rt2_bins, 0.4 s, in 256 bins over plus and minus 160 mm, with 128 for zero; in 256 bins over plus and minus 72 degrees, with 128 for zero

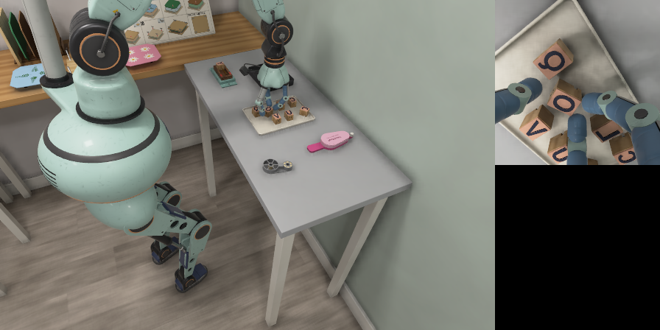R 379 -176 833, 0 0 -100, 100 8 0, 31, tips 0 -44 147, 12 6 147, -12 6 147. Base. Camera -283 -737 1469, 48 49 -73, 71 -70 1

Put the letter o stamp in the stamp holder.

0 131 128 128 128 128 128 200 128 128 128 128 128 128 128 128 128 128 128 128
